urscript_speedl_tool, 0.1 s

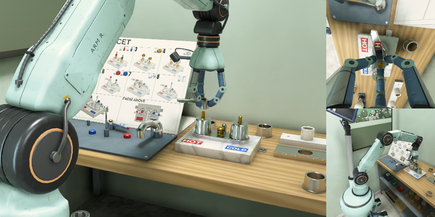R 116 269 1063, -2 100 0, 75 2 67, 20, tips 0 -18 145, 15 9 146, -15 9 145. Base. Camera 387, 0 26 96, 100 -1 0

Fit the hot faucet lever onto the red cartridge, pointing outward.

speedl(in_tool([-0.001, -0.001, 0.055, 0.00, 0.00, 0.00]), a=5)
rq_move(198)
set_thumb([0.000, 0.000, 0.000])
set_index([0.000, 0.000, 0.000])
set_middle([0.000, 0.000, 0.000])
set_base([0.000, 0.000, 0.00])
